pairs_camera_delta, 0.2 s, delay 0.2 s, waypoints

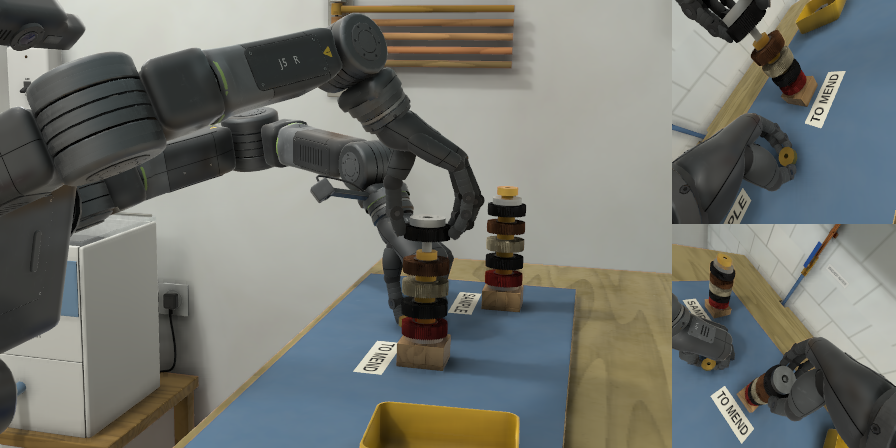R 106 1 1041, -2 97 25, 99 -1 14, 47, tips 15 15 124, 21 78 125, 4 77 125, -12 72 122, -28 74 109. L 100 125 1199, -1 98 18, -62 -14 77, 21, tips 14 -28 124, 23 -64 125, 6 -64 125, -10 -43 56, -22 -42 51. Camera 1233, 1 -98 -18

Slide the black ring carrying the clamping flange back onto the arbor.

R: position x=+1 y=+14 z=+2 rotation rx=+0.0 ry=-0.8 rz=-0.1 grip=-15 thumb thumb_x=+0 thumb_y=+13 thumb_z=-2 index index_x=+0 index_y=-9 index_z=-1 middle middle_x=+0 middle_y=-6 middle_z=-1 ring ring_x=+0 ring_y=+0 ring_z=+0 little little_x=+0 little_y=+0 little_z=+0 | L: position x=+0 y=+1 z=+0 rotation rx=+0.1 ry=+0.0 rz=+0.0 grip=-15 thumb thumb_x=+3 thumb_y=-15 thumb_z=-4 index index_x=-1 index_y=+11 index_z=-3 middle middle_x=+1 middle_y=+4 middle_z=-1 ring ring_x=+0 ring_y=+0 ring_z=+0 little little_x=+1 little_y=+1 little_z=+0
